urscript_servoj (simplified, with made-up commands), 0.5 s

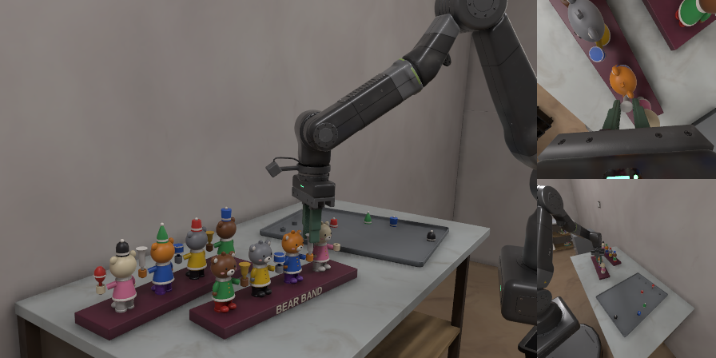R joints -29 43 81 0 56 -14, 555 200 121, 0 0 -100, 68 -73 0, 20. Torso joints 441. Base. Camera 254 1192 458, 37 -91 -21, -93 -38 2
servoj([-0.5051, 0.7560, 1.4082, 0.0027, 0.9779, -0.2452])
rq_move(208)
set_torso([0.441])
set_base([0.000, 0.000, 0.0000])

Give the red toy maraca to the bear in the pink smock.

rq_move(182)
set_base([0.000, 0.000, -0.0002])
